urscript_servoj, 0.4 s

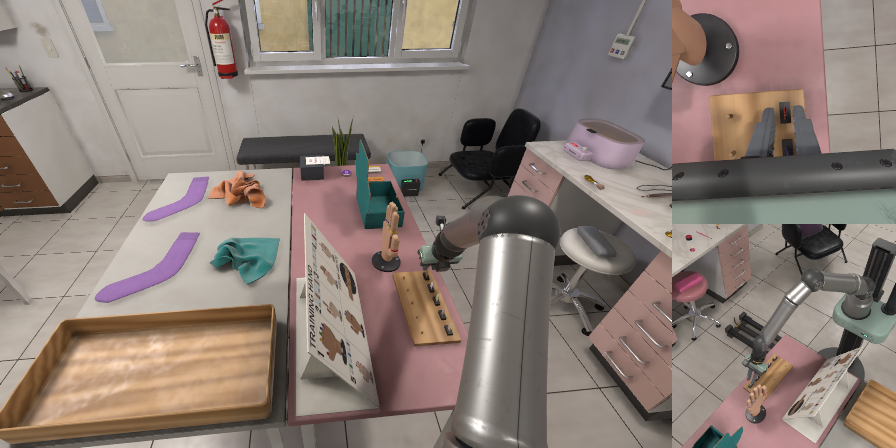R joints 26 55 8 83 9 20 -31, 698 -215 72, 42 0 -91, 1 -100 0, 18. Torso joints 570. Camera 18 142 794, 78 -7 -62, -9 -100 0
servoj([0.4538, 0.9518, 0.1372, 1.4453, 0.1651, 0.3478, -0.5468])
rq_move(214)
set_torso([0.570])

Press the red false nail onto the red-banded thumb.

servoj([0.4492, 0.9913, 0.1381, 1.4253, 0.1636, 0.3283, -0.5475])
